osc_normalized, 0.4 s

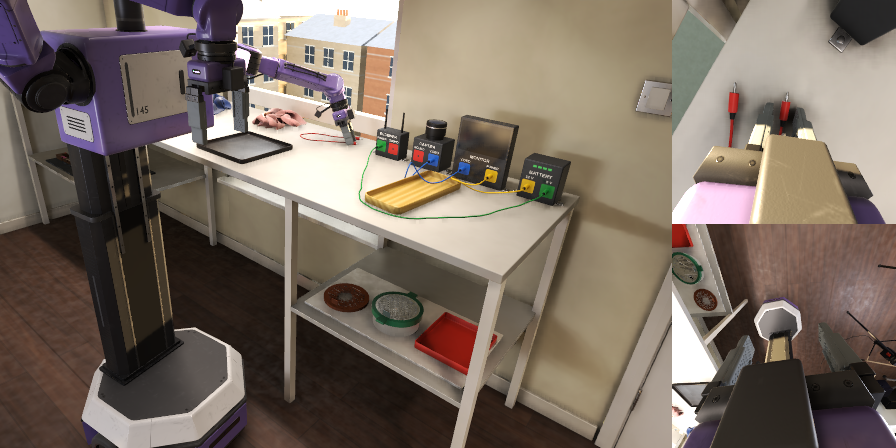R 447 -137 294, 0 0 -100, 0 -100 0, 94. L 202 794 16, 36 11 -93, 30 -96 0, 30. Base. Camera 1057 -755 537, -45 77 -45, 85 52 5

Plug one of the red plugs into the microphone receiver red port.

[0.000, 0.000, 0.000, 0.000, 0.000, 0.000, -1.00, 0.000, 0.001, -0.002, -0.012, -0.007, 0.000, 1.00, 0.000, 0.000, 0.000]
